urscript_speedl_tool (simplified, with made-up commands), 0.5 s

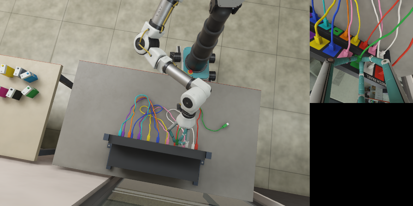R 117 1036 13, -11 82 -57, 98 -1 -20, 7, tips 0 -21 199, 7 1 198, -2 2 196. Base. Camera 1218, 0 98 20, 100 0 0

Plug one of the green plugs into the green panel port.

speedl(in_tool([0.000, 0.002, 0.002, 0.00, 0.00, 0.00]), a=5)
rq_move(208)
set_thumb([0.000, -0.069, 0.014])
set_index([0.042, 0.039, 0.015])
set_middle([-0.044, 0.049, 0.021])
set_base([0.000, 0.000, 0.000])
